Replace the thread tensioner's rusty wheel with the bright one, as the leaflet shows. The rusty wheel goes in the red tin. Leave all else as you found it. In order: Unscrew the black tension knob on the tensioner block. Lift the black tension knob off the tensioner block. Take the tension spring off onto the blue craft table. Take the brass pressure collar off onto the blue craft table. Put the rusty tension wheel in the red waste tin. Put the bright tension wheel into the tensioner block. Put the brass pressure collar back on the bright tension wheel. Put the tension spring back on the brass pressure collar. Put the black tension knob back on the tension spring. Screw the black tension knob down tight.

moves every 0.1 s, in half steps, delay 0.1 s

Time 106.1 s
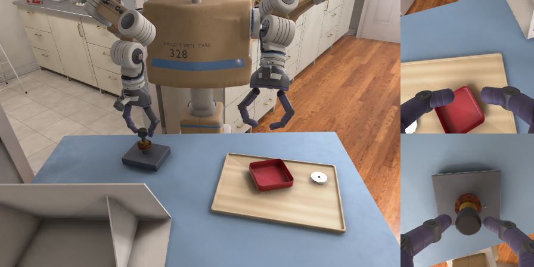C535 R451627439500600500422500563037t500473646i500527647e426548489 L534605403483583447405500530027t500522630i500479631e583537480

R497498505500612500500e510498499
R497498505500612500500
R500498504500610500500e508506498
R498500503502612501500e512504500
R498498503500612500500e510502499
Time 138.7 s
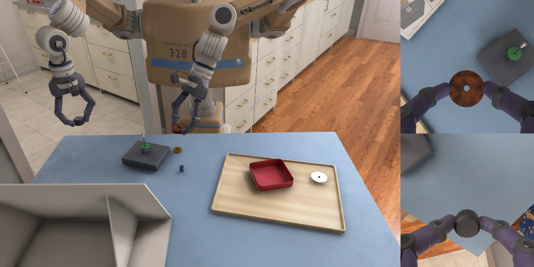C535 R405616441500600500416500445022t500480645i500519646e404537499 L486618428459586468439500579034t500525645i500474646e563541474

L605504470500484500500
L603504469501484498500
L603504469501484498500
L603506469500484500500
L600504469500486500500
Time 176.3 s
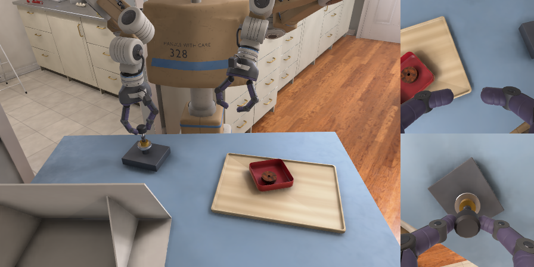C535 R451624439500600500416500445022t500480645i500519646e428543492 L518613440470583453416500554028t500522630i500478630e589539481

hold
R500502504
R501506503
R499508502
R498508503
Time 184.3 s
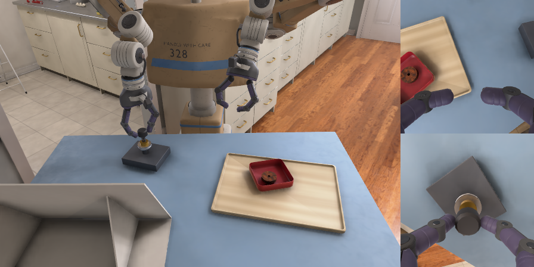C535 R451627439500600500416500446028t500479647i500523647e428541493 L518613440470583453416500554028t500522630i500478630e589539481

Rt500509496i500487495
R498498503500502500500t500515493i500478491
R498498503500510500500t500517493i500476490
R498496503500546500500
R498496503500584500500
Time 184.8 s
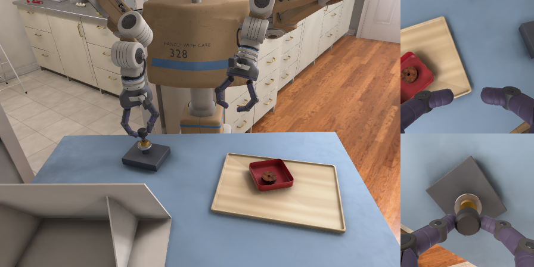C535 R451627439500600500412500453024t500480646i500521646e428542492 L518613440470583453416500554028t500522630i500478630e589539481

R498496503500604500500
R498496503500610500500
R498496503500610500500
R498496503500608500500
R497496505500608500500e502516492
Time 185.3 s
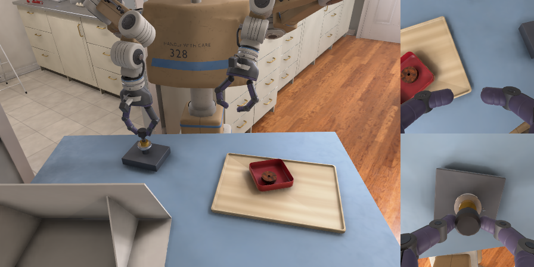C535 R451627439500600500410500544023t500480646i500520646e427548489 L518613440470583453416500554028t500522630i500478630e589539481

R497496505500608500500e504504498
R497496505499608502500 L498498503
R497496505499608502500e505504499
R497496505500610500500e504502500
R497496505500610500500e506500501
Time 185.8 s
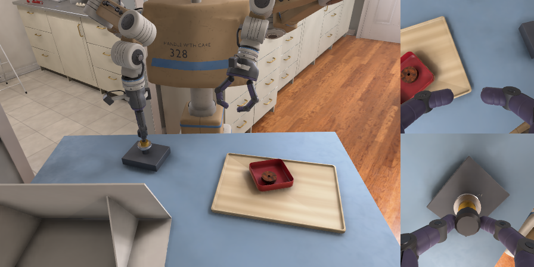C535 R451627439500600500488500599023t500480646i500520646e427548489 L518613440470583453416500554028t500522630i500478630e589539481

R497496505500608500500e507502500
R499496506500608500500e505504499
R499496506500608500500e505504499
R499496506500608500500e505504499
R499496506500610500500e505504499
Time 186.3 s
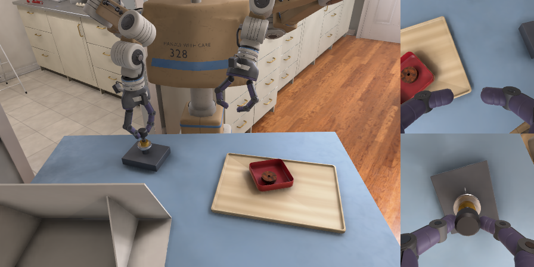C535 R451627439500600500577500564023t500480646i500520646e427548489 L518613440470583453416500554028t500522630i500478630e589539481

R499496506500608500500e505504499
R499496506500610500500e505506499
R499496506500610500500e505506499
R499496506500610500500e504502500
R499496506500610500500e504500500
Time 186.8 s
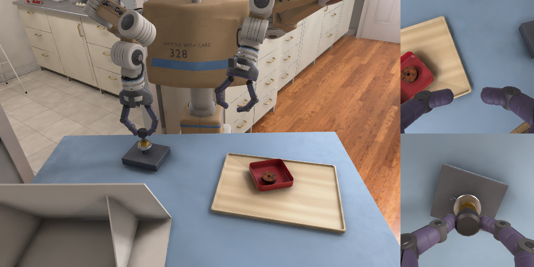C535 R451627439500600500596500471023t500480646i500520646e427548489 L518614440470583453416500554028t500522630i500478630e589539481

R500496504500608500500e504504500
R500496504500610500500e507504500
R500496504500608500500e504504500
R500496504500604500500e504502500
R500496504498566499500
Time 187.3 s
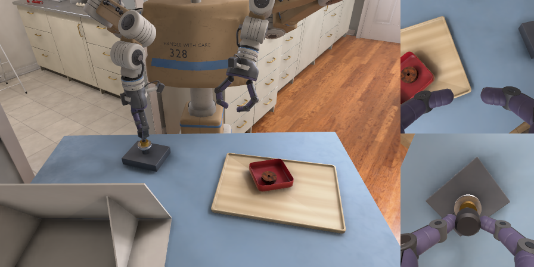C535 R451627439500600500529500404023t500480646i500520646e427548489 L518613440470583453416500554028t500522630i500478630e589539481

R500496504498526499500
Rt500514495i500481493
Rt500509497i500488496
Rt500507498i500491498
hold
Rt500504499i500495499
R500498504500498500500t500501500i500499500
Rt500498500i500502500
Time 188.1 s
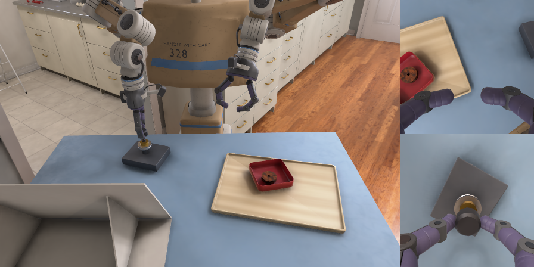C535 R451627439500600500509500400025t500479646i500521647e426548489 L518613440470583453416500554028t500522630i500478630e589539481

R500498504500498500500t500496499i500504499
R498498503500474500500t500496499
R498498503500432500500t500496500
R498498503500402500500i500502500
R498498503500392500500i500501501
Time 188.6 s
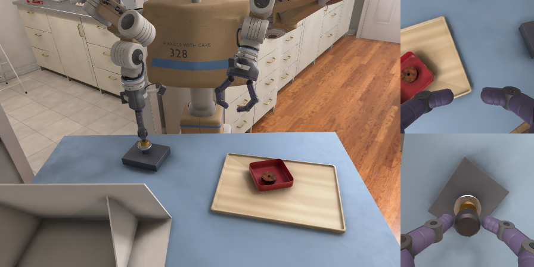C535 R451627439500600500540500408034t500475646i500525646e427546490 L518613440470583453416500554028t500522630i500478630e589539481

R497496505500390500500t500499500
R500496504500388500500e505496503
R498498503500390500500
R498500503500392500500e504506498
R498498503500390500500e502508497
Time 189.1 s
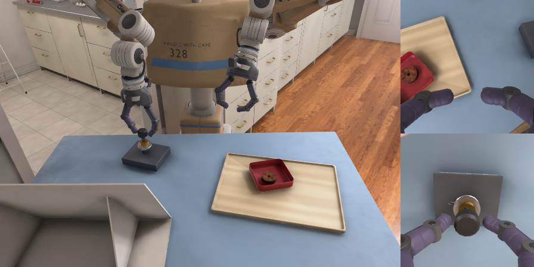C535 R451627439500600500599500484036t500473646i500526647e427544491 L518613440470583453416500554028t500522630i500478630e589539481

R498498503500390500500
R498498503500390500500e504506498
R500498504500390500500e505508496
R500498504500390500500e504506498
R498496503500392500500e505502499
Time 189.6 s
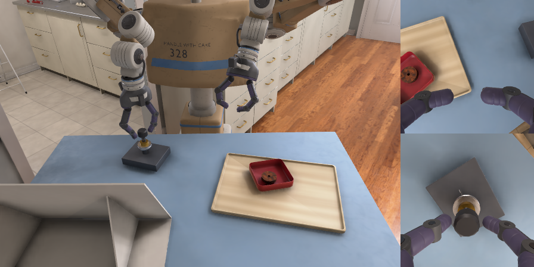C535 R451627439500600500567500574036t500473646i500526647e427544491 L518613440470583453416500554028t500522630i500478630e589539481

R498498503500390500500e503504499
R498498503500388500500e504506498
R498498503500392500500
R498498503500392500500e504504498
R500498504500392500500e502508497
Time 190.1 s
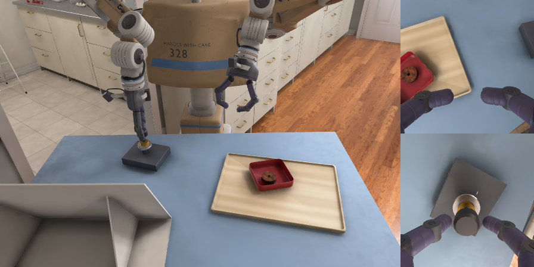C535 R451627439499600500473500596036t500473646i500526647e428544491 L518613440470583453416500554028t500522630i500478630e589539481

R498498503500392500500e504506498
R498496503500388500500e503504499
R498496503501390498500e501506498
R498498503501394498500
R498498503498392499500e504502498
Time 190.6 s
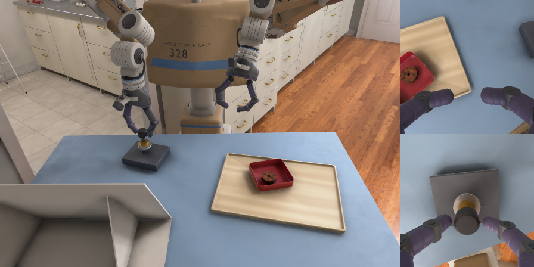C535 R451627439500600501405500531036t500473646i500526647e428543492 L518613440470583453416500554028t500522630i500478630e589539481

R500498504498390499500e502506497
R498498503500390500500
R498498503500412500500
R498496503500458500500
hold
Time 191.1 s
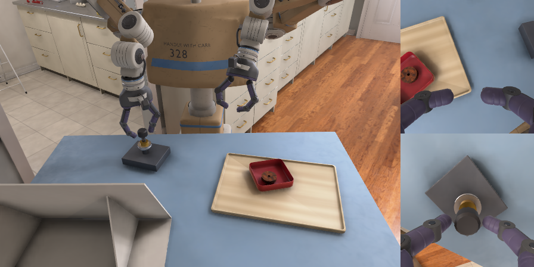C535 R451627439500600500416500446036t500473646i500526647e428542492 L518613440470583453416500554028t500522630i500478630e589539481

hold
Rt500505500i500495500
R498498503498504499500
Rt500505500i500495500
R498498503500502500500t500505500i500495500
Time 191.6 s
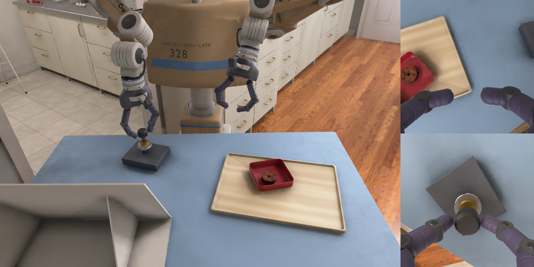C535 R451627439500600500416500446028t500477646i500522647e428542492 L518613440470583453416500554028t500522630i500478630e589539481

R500498504500502500500t500499500i500495500
R500498504500504500500t500505498i500491497
Rt500511496i500483493
R501498503500510500500t500517493i500476489
R501496503500546500500t500516494
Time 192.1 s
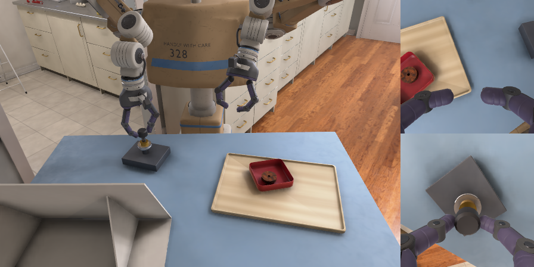C535 R451627439500600500414500448024t500479646i500520646e428542492 L518614440470583453416500554028t500522630i500478630e589539481

R498496503500584500500t500516494i500476490
R498496503500604500500
R498496503500608500500
R498496503500608500500i500477490
R498496503500610500500
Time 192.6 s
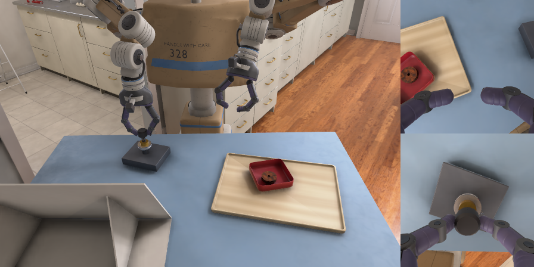C535 R451627439500600500403500525023t500480645i500519646e427547490 L518613440470583453416500554028t500522630i500478630e589539481

R498496503499610502500e506512494
R498496503499608502500e505504499
R498496503500610500500e505504499
R497496505500608500500e504502500
R497496505500608500500
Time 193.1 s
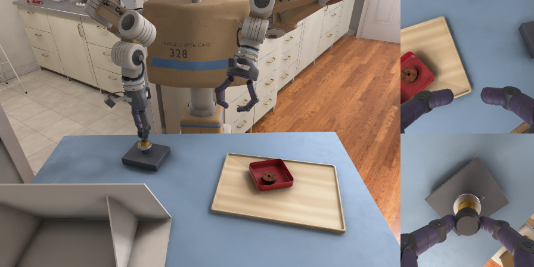C535 R451627439500600500469500595023t500480645i500519646e427548489 L518614440470583453416500554028t500522630i500478630e589539481

R497496505500608500500e505504499
R497496505500610500500e506498501
R497496505500610500500
R497496505500608500500e505502499
R497496505500608500500
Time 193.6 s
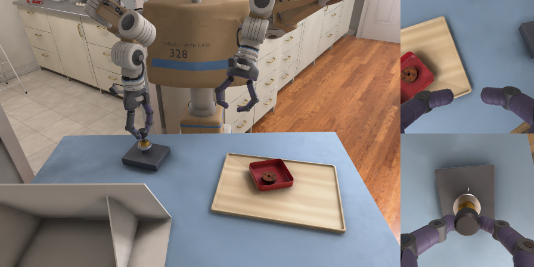C535 R451627439500600500562500578023t500480645i500519646e426548489 L518613440470583453416500554028t500522630i500478630e589539481

R499496506500608500500e507502500
R499496506500608500500e506502501
R499496506500608500500e507502500
R499496506500612500500e505504499
R499496506501608498500e505502499
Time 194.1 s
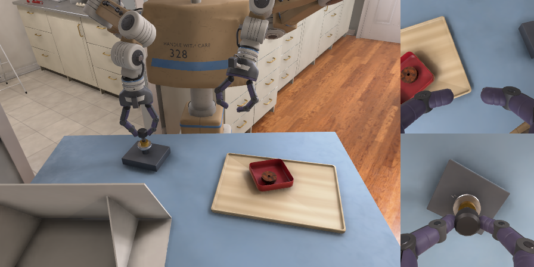C535 R451627439500600500599500490023t500480645i500519646e427548489 L518613440470583453416500554028t500522630i500478630e589539481

R499496506501608498500e504502500
R499496506500608500500
R500496507500608500500e505504499
R500496507500608500500e504500500
R499496506500600500500e507500500
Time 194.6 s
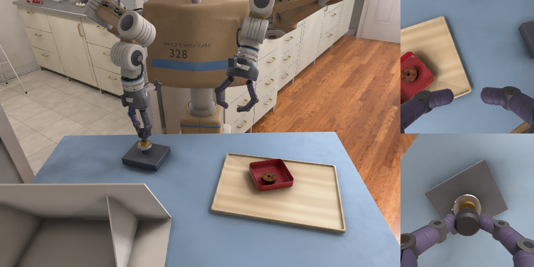C535 R451627439500600500546500411023t500480645i500519646e426548489 L518613440470583453416500554028t500522630i500478630e589539481

R500496504500566500500
hold
hold
hold
Rt500508497i500488496
Rt500501500i500499500
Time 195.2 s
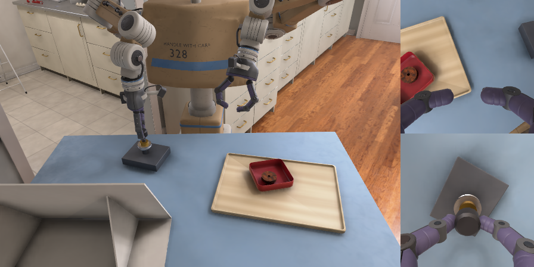C535 R451627439500600500509500400023t500480645i500520646e427548489 L518613440470583453416500554028t500522630i500478630e589539481

R500496504500498500500t500498500i500502500
R500496504500490500500t500496500i500504500
R500496504500454500500t500495500i500505500
R500498504500414500500t500495500i500505500
R498498503500394500500t500497500
R497498505500390500500t500499500i500501500
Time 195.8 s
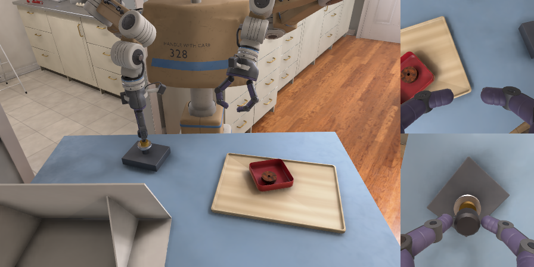C535 R451627439500600500549500413036t500473646i500526647e428546490 L518613440470583453416500554028t500522630i500478630e589539481

R497498505498392499500
R498498503501392498500e503502499
R498498503501390498500
R500498504500390500500e504506498
R498496503498390499500
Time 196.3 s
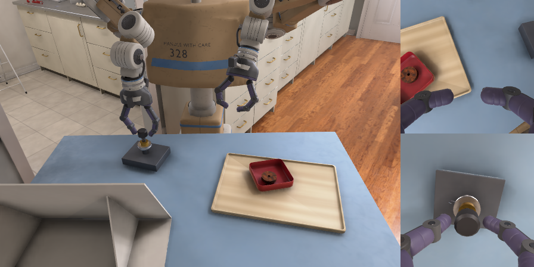C535 R451627439500600500600500495037t500473646i500526647e427544491 L518614440470583453416500554028t500522630i500478630e589539481

R498498503500392500500e504506498
R498498503500394500500e505508496
R500500504500390500500e505508496
R498498503500390500500e505504499
R498498503500390500500e505504499
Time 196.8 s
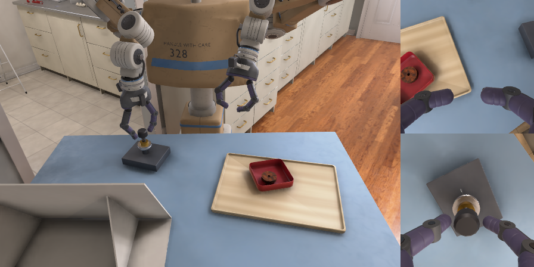C535 R451627439500600500560500580037t500473646i500526647e427544491 L518613440470583453416500554028t500522630i500478630e589539481

R498496503498390499500e504504498
R500498504498388499500
R498498503498390499500e504504498
R498498503500390500500e505508496
R498498503500392500500e505506496
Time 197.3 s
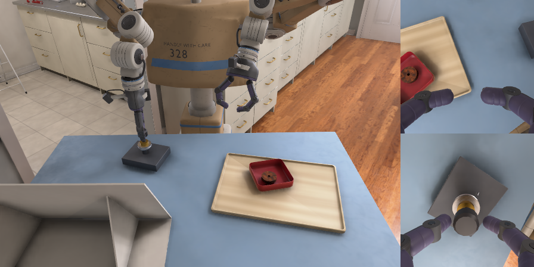C535 R451627439500600500465500593037t500473646i500526647e427544491 L518613440470583453416500554028t500522630i500478630e589539481

R500498504500390500500e505504499
R500498504498388499500e502506497
R498498503498392499500e502506497
R498496503500390500500
R498498503500390500500e505504499
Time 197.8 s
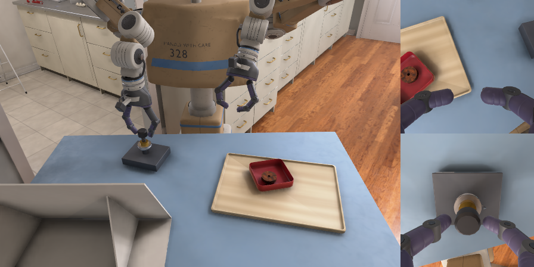C535 R451627439500600500402500521037t500473646i500526647e428543492 L518613440470583453416500554028t500522630i500478630e589539481

R498498503500390500500
R498498503500400500500
R498496503500436500500
R498496503498476499500
hold
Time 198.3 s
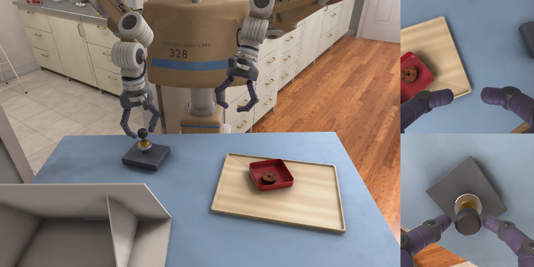C535 R451627439500600500416500446037t500473646i500526647e428542493 L518613440470583453416500554028t500522630i500478630e589539481

R498498503500500500500
hold
hold
Rt500505500i500495500
R498498503500502500500
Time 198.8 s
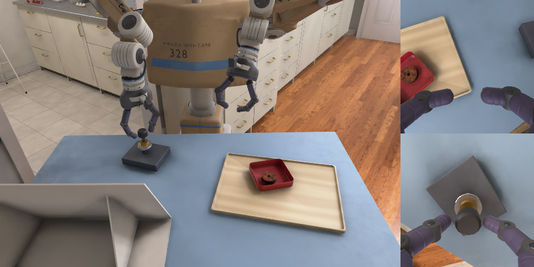C535 R451627439500600500416500445037t500473646i500526647e428542493 L518613440470583453416500554028t500522630i500478630e589539481

R498498503500504500500i500495500
Rt500504500i500495500
R499498502498502499500t500504500i500499500
R498498503498502499500t500502500
R498498503500502500500t500505498i500490497
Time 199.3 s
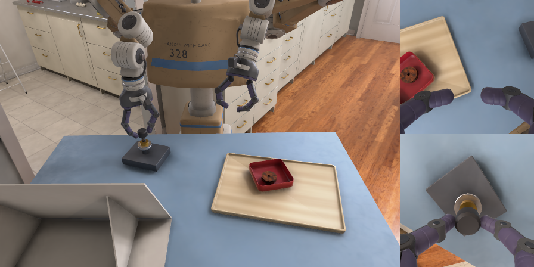C535 R451627439500600500415500447027t500479646i500522647e428542493 L518613440470583453416500554028t500522630i500478630e589539481

R498498503500510500500t500511496i500480493
R499498502500546500500t500516493i500474489
R498496503500584500500
R500496504500604500500t500517494
R500496504500608500500i500476490
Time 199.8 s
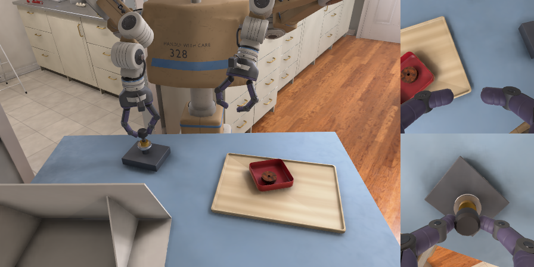C535 R451627439500600500401500486023t500480646i500519646e427544491 L518614440470583453416500554028t500522630i500478630e589539481

R498496503500608500500t500516494
R498496503500608500500
R498496503500608500500e504516493
R498496503500608500500e504506498
R498496503500610500500
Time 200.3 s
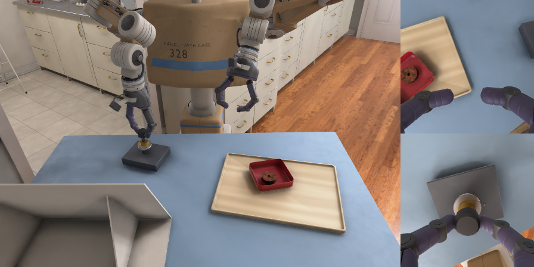C535 R451627439500600500435500576023t500480646i500519646e427548489 L518613440470583453416500554028t500522630i500478630e589539481

R497496505500608500500e505502499
R497496505500608500500
R497496505499610502500e507500500
R497496505500610500500e507500500
R497496505500610500500e507500500
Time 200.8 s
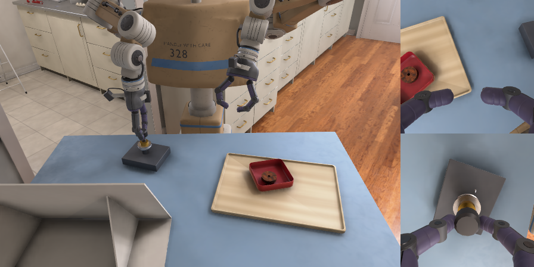C535 R451628439500600500527500596023t500480646i500519646e426548489 L518613440470583453416500554028t500522630i500478630e589539481

R497496505500610500500e507502500
R497496505500610500500
R499496506500610500500e505504499
R499496506500608500500e506500501
R499496506500606500500e507500500
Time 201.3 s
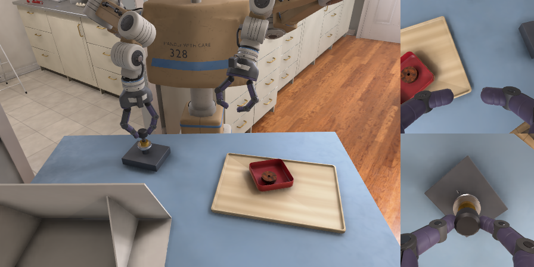C535 R451628439500600500596500529023t500480646i500519646e427548489 L518613440470583453416500554028t500522630i500478630e589539481

R499496506500608500500e507502500
R499496506500610500500e505504499
R499496506500608500500e505506499
R499496506501608498500e504506498
R499496506500608500500e505504499
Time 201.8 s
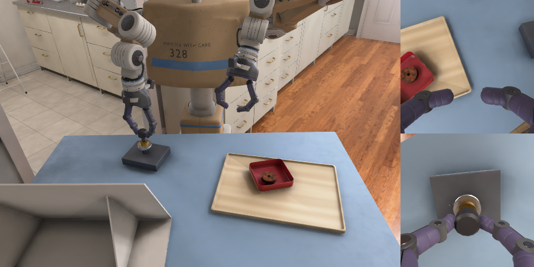C535 R451628439500600500577500436023t500480646i500519646e426548489 L518614440470583453416500554028t500522630i500478630e589539481

R499496506500608500500e505502499
R499496506500602500500e505504499
R499496506500566500500
R500496504500526500500
hold
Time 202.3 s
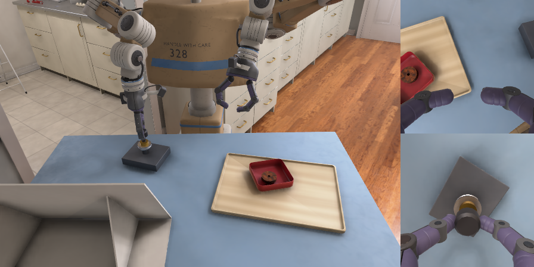C535 R451628439500600500509500400023t500480646i500519646e427549489 L518614440470583453416500554028t500522630i500478630e589539481

hold
Rt500512495i500482493
R500496504500498500500t500504498i500494498
R500496504500496500500t500499500i500501500
R500496504500490500500t500497500i500503500
R500496504500454500500t500495500i500505500
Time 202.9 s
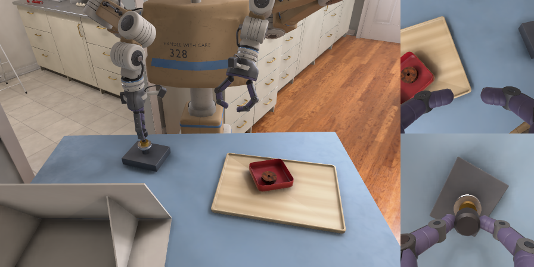C535 R451628439500600500511500401026t500478646i500521647e427549489 L518613440470583453416500554028t500522630i500478630e589539481

R499496506500416500500t500494500i500506500e504482509
R499498506500394500500t500496500
R497498505500392500500i500502500
R498498503501392498500e503498502
R498498503501390498500e501504498
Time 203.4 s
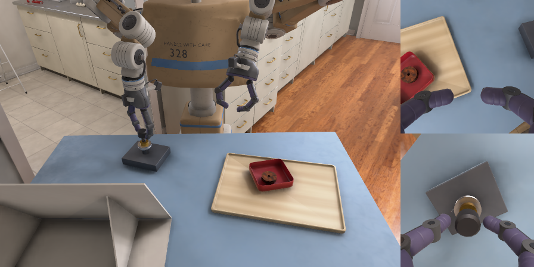C535 R451627439499600500579501439038t500473646i500527647e427544491 L518613440470583453416500554028t500522630i500478630e589539481

R498498503500392500500
R498498503498390499500e504504498
R500496504500392500500e502510497
R498498503500392500500
R499498502500392500500e507502500
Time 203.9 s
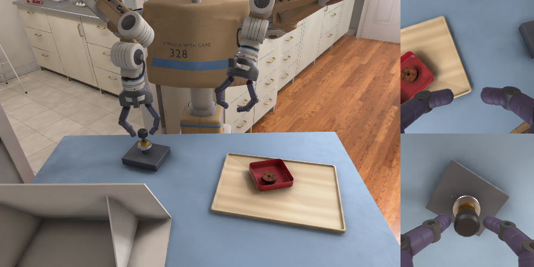C535 R451627439500600500594500534038t500473646i500527647e427544491 L518613440470583453416500554028t500522630i500478630e589539481

R500498504500392500500e504508498
R500498504500392500500e502508497
R498498503500392500500e504504498
R498498503500392500500e504504498
R498498503500392500500
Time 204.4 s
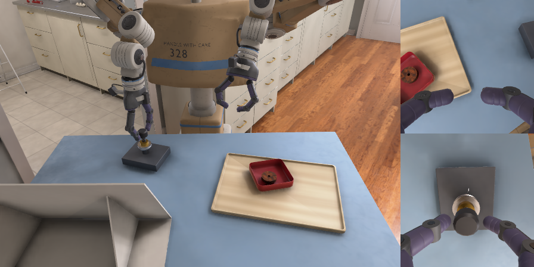C535 R451627439500600500523500597038t500473646i500527647e427544491 L518613440470583453416500554028t500522630i500478630e589539481

R498496503500392500500e503504499
R498496503498390499500e502508497
R498498503500390500500
R498498503500390500500e505502499
R500498504500392500500e500508496
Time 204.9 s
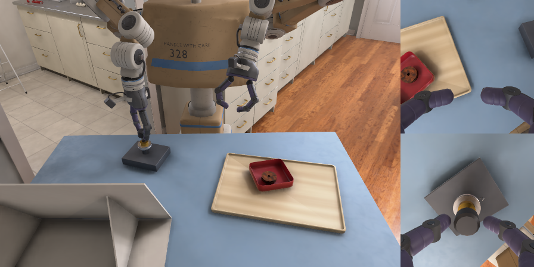C535 R451627439499600500431499572038t500473646i500527647e428544491 L518613440470583453416500554028t500522630i500478630e589539481

R498498503501392498500e500508496
R498498503500390500500e505504499
R498498503498390499500e501504498
R500498504498390499500
R498498503500396500500
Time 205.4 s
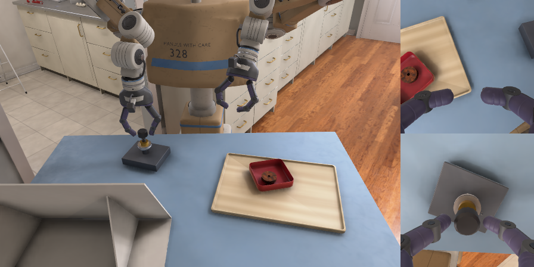C535 R451627439500600500402500482038t500473646i500527647e427543492 L518614440470583453416500554028t500522630i500478630e589539481

R498496503500434500500
hold
R498498503500496500500
hold
hold
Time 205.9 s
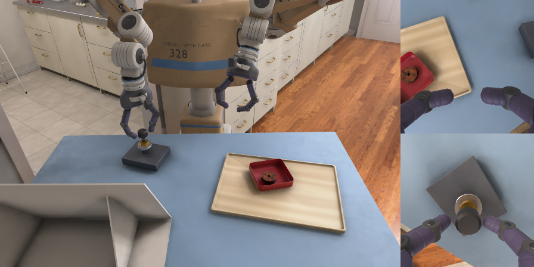C535 R451627439499600500417500445038t500473646i500527647e428542493 L518613440470583453416500554028t500522630i500478630e589539481

Rt500505500i500495500
R498498503500502500500
R498498503500504500500i500495500
Rt500505500i500495500
R499498502498502499500t500505500i500495500
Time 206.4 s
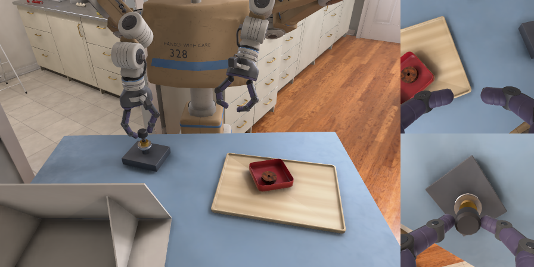C535 R451627439499600500416500446028t500478646i500522647e428542492 L518613440470583453416500554028t500522630i500478630e589539481

R499498502498502499500t500501500i500499500
R498498503500504500500t500505498i500490497
R498498503501510498500t500512495i500481492
R498498503500544500500t500516493i500475489
R498496503500582500500
